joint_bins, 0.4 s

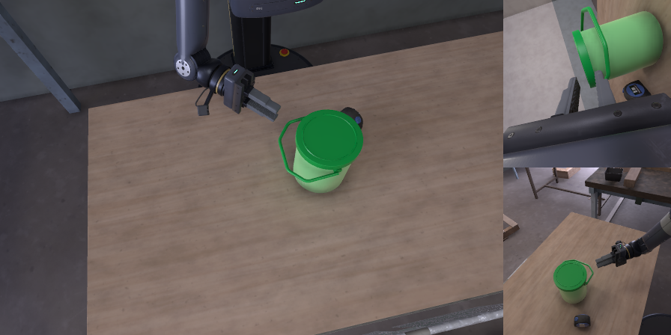R joints 35 65 93 96 78 -68, 555 -85 173, 70 70 -15, -10 -12 -99, 26. Torso joints 479. Camera 991 -203 807, -44 6 -90, 21 98 -3

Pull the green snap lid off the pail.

126 131 128 134 131 126 60 128
